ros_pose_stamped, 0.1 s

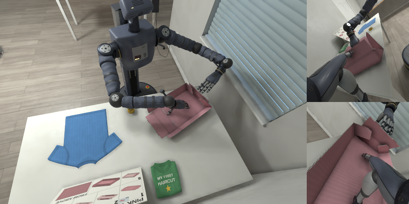R 545 47 781, 1 -1 -100, 5 100 -1, 96, tips 1 -29 112, 25 135 106, 1 144 111, -16 136 106, -37 122 88. L 534 315 855, 5 -27 -96, -16 95 -27, 96, tips 16 31 114, 25 -138 103, 5 -137 115, -17 -139 104, -37 -122 87. Base. Camera 856 -403 1677, -42 32 -85, 54 84 5
right_pose: {position: {x: 0.5450, y: 0.0467, z: 0.7808}, orientation: {x: 0.024, y: 1.000, z: -0.006, w: 0.007}}
right_gripper: {position: 0.0960}
right_thumb: {thumb_x: 0.0011, thumb_y: -0.0290, thumb_z: 0.1124}
right_index: {index_x: 0.0253, index_y: 0.1349, index_z: 0.1063}
right_middle: {middle_x: 0.0011, middle_y: 0.1438, middle_z: 0.1114}
right_ring: {ring_x: -0.0158, ring_y: 0.1359, ring_z: 0.1062}
right_little: {little_x: -0.0369, little_y: 0.1216, little_z: 0.0876}
left_pose: {position: {x: 0.5336, y: 0.3154, z: 0.8546}, orientation: {x: -0.082, y: 0.987, z: -0.135, w: 0.012}}
left_gripper: {position: 0.0960}
left_thumb: {thumb_x: 0.0158, thumb_y: 0.0307, thumb_z: 0.1141}
left_index: {index_x: 0.0252, index_y: -0.1383, index_z: 0.1032}
left_middle: {middle_x: 0.0050, middle_y: -0.1374, middle_z: 0.1149}
left_ring: {ring_x: -0.0165, ring_y: -0.1386, ring_z: 0.1040}
left_little: {little_x: -0.0371, little_y: -0.1219, little_z: 0.0869}
base: {forward: 0.0000, left: 0.0000, turn_left: 0.000}

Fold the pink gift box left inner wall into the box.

right_pose: {position: {x: 0.5470, y: 0.0439, z: 0.7680}, orientation: {x: 0.024, y: 1.000, z: -0.018, w: 0.000}}
right_thumb: {thumb_x: -0.0009, thumb_y: -0.0263, thumb_z: 0.1137}
right_index: {index_x: 0.0255, index_y: 0.1346, index_z: 0.1064}
right_middle: {middle_x: -0.0012, middle_y: 0.1366, middle_z: 0.1170}
right_ring: {ring_x: -0.0158, ring_y: 0.1360, ring_z: 0.1060}
right_little: {little_x: -0.0369, little_y: 0.1213, little_z: 0.0881}
left_pose: {position: {x: 0.5341, y: 0.3441, z: 0.8578}, orientation: {x: -0.082, y: 0.988, z: -0.132, w: 0.010}}
left_thumb: {thumb_x: 0.0158, thumb_y: 0.0308, thumb_z: 0.1141}
left_index: {index_x: 0.0250, index_y: -0.1380, index_z: 0.1037}
left_middle: {middle_x: 0.0050, middle_y: -0.1508, middle_z: 0.1037}
left_ring: {ring_x: -0.0165, ring_y: -0.1387, ring_z: 0.1039}
left_little: {little_x: -0.0374, little_y: -0.1215, little_z: 0.0873}
